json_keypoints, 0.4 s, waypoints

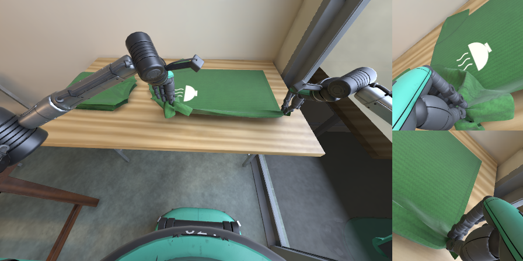R 546 -343 870, -1 0 -100, 100 0 -1, 0, tips 17 38 125, 22 52 126, 9 51 126, -12 47 122, -28 49 109. L 507 115 944, 0 0 -100, -99 -13 0, 0, tips 13 -42 124, 21 -52 126, 1 -52 125, -12 -47 122, -28 -49 110. Base. Head 3 46. Camera 144 4 1261, 58 4 -81, 5 -100 -1
{"right": {"points": [546.9, -342.9, 990.4, 536.0, -343.1, 870.5, 556.0, -343.1, 870.3], "thumb": [16.7, 38.0, 125.2], "index": [21.5, 52.3, 126.2], "middle": [8.5, 51.2, 125.8], "ring": [-12.4, 47.4, 122.1], "little": [-27.8, 49.0, 109.4]}, "left": {"points": [506.7, 114.8, 1063.6, 496.6, 113.8, 943.6, 516.4, 116.4, 943.6], "thumb": [13.0, -42.1, 124.4], "index": [21.3, -51.8, 126.1], "middle": [1.3, -51.8, 125.3], "ring": [-12.4, -46.9, 122.0], "little": [-28.0, -49.0, 109.5]}, "base": [0.0, 0.0, 0.000], "head": [0.051, 0.798]}

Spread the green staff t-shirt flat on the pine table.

{"right": {"points": [534.3, -343.5, 972.2, 523.3, -343.6, 852.3, 543.3, -343.6, 852.1], "thumb": [21.3, 82.4, 98.4], "index": [18.3, 25.5, 112.2], "middle": [4.7, 37.9, 118.4], "ring": [-12.4, 48.1, 122.0], "little": [-27.7, 49.0, 109.4]}, "left": {"points": [472.7, 113.6, 1026.3, 463.1, 112.1, 906.2, 482.8, 115.7, 906.3], "thumb": [21.4, -84.2, 98.3], "index": [18.4, -24.8, 112.1], "middle": [5.1, -40.1, 118.5], "ring": [-12.4, -47.6, 121.9], "little": [-27.8, -49.8, 109.5]}, "base": [-0.1, 0.0, 0.000]}
